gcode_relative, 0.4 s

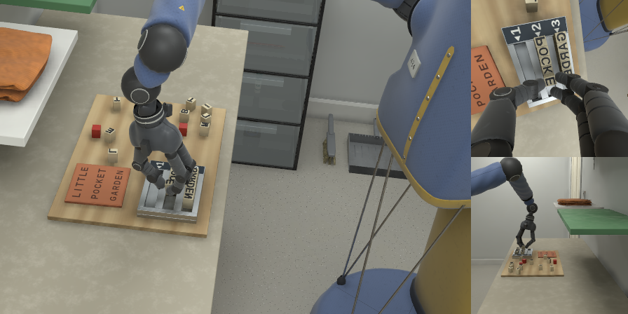R 732 74 74, -23 -4 -97, -82 55 17, 11, tips 0 -18 176, 15 19 178, -15 12 176. Base. Camera 955 1358 1148, -22 -76 -61, -97 21 9

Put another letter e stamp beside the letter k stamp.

G91 G1 X3.0 Y-1.4 Z-7.8 A-0.2 B-0.7 C-0.2 S0.0
